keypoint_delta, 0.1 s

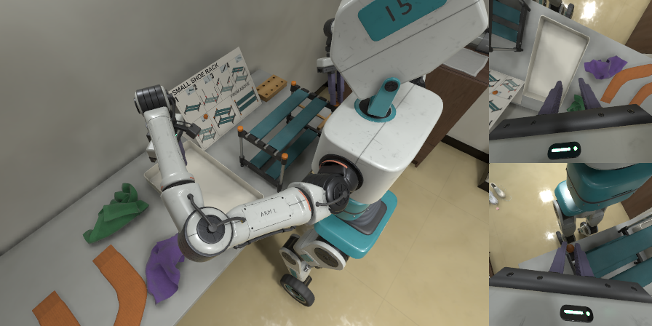R 345 711 805, 15 86 -48, -95 -1 -32, 20. L -202 641 441, 0 100 1, -19 1 -98, 42. Base. Camera 960, -2 81 58, 100 2 0

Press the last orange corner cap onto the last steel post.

R500515499481500495519501508 L499500502501500499501501499 B500500500
